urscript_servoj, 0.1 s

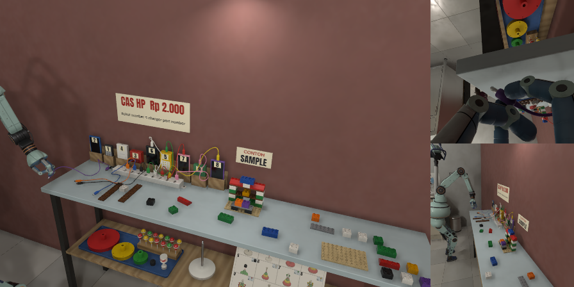R joints 6 34 120 -62 45 106, 359 -200 33, -15 -62 -77, 60 -67 43, 20, tips 0 27 100, 13 5 131, -12 5 131. Torso joints 282. Base. Camera -873 -1182 829, 91 12 -39, 14 -99 4
servoj([0.1029, 0.5965, 2.0920, -1.0885, 0.7810, 1.8415])
rq_move(219)
set_thumb([0.000, 0.027, 0.100])
set_index([0.013, 0.005, 0.131])
set_middle([-0.012, 0.005, 0.131])
set_torso([0.282])
set_base([0.000, 0.000, 0.0000])

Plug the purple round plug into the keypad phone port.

servoj([0.0720, 0.5701, 2.1845, -1.3158, 0.7312, 2.1607])
rq_move(245)
set_index([0.004, 0.004, 0.126])
set_middle([-0.004, 0.004, 0.126])
